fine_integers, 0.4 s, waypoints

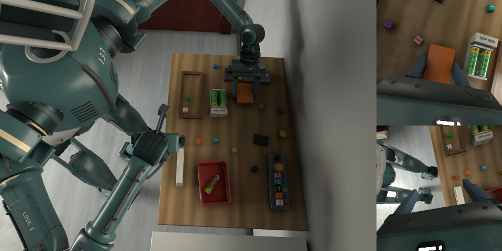R 311 1 122, -20 45 -87, 91 42 1, 110. L 462 329 19, 23 -45 -86, -89 -46 0, 60. Base. Camera 513 -245 841, -19 40 -90, 89 46 2
31109,94,12183,-14453,-22556,-3925,11000,46223,32933,1861,23846,-14503,6532,6038,0,0,0

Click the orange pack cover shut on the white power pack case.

31108,92,12181,-14453,-22555,-3925,11000,46229,32935,2364,23849,-14503,6530,4743,-5,-21,0
